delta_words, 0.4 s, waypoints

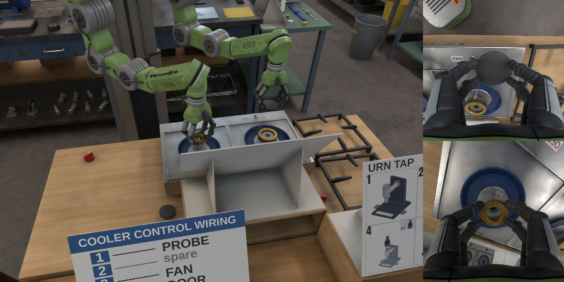R -51 724 837, 0 100 0, 77 0 64, 33, tips 18 -23 146, 18 26 146, -18 26 146, -18 -24 146. L 234 717 1044, 0 100 -1, 99 0 16, 49, tips 19 32 146, 18 -33 147, -18 -32 147, -18 35 146. Base. Camera 880, 0 66 75, 100 1 0

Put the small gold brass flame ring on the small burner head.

R left 2 down 15 near 3 tipright 1 close 15t499517494i503475491m503475491r503524491 L up 1 tipaway 0 close 15t499484496i500526493m500525493r500474493 B500500500
